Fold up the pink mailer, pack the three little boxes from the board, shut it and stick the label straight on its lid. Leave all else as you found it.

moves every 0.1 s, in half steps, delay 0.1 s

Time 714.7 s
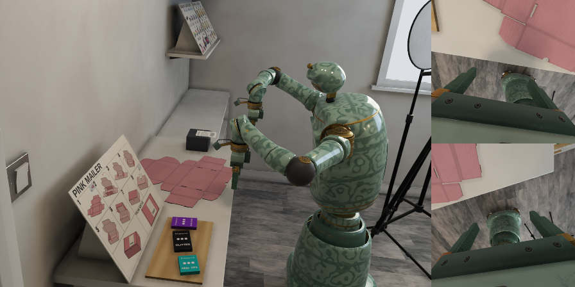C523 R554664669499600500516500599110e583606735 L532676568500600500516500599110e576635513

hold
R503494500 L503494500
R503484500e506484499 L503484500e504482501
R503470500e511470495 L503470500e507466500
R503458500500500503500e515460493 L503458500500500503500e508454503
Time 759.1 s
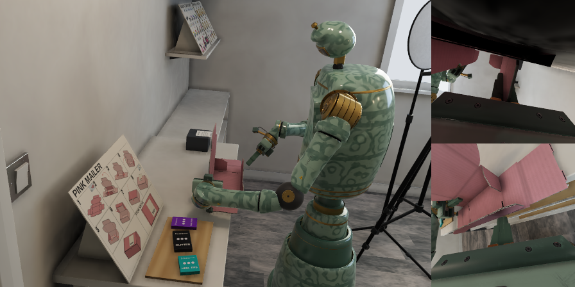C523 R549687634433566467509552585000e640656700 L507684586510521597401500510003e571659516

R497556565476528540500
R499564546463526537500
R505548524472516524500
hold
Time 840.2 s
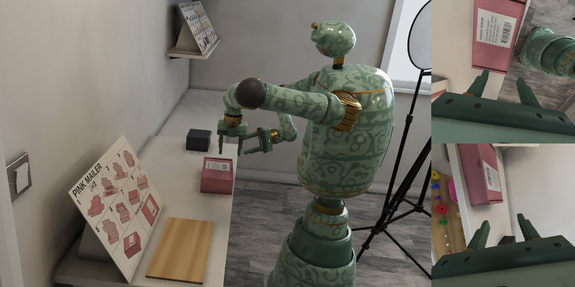C523 R542667642406527477474404494060e596624719 L525655586499600500600501496060e532578520

hold
hold
L503498500500500500500
L501498498
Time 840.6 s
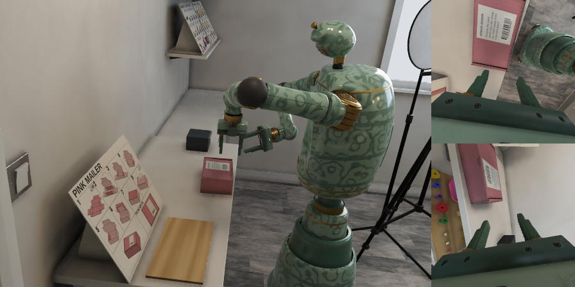C523 R542667643407527477474404494060e598622721 L525655585500600499600500496060e532577518

hold
L500500500
R500500500500498500500
hold
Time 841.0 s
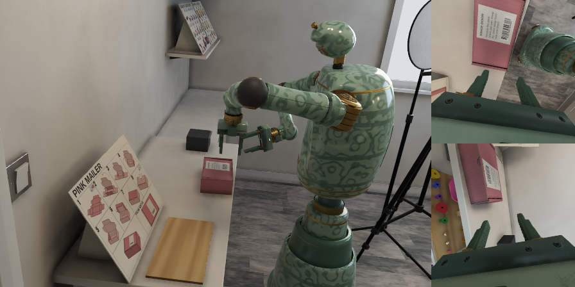C523 R542667643407527477474404494060e598622721 L525655585500600500600500496060e532577518

hold
hold
hold
hold
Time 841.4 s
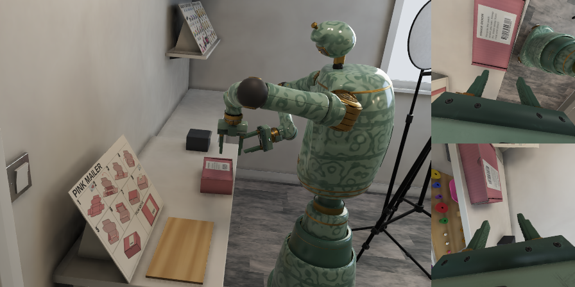C523 R542667643407527476474404493060e598621721 L525655585500600499600500496060e532577518

hold
hold
hold
hold
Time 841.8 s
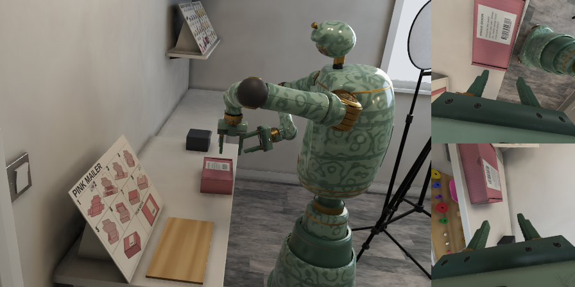C523 R542667643407527476474404493060e598621721 L525655585500600499600500496060e532577518

done
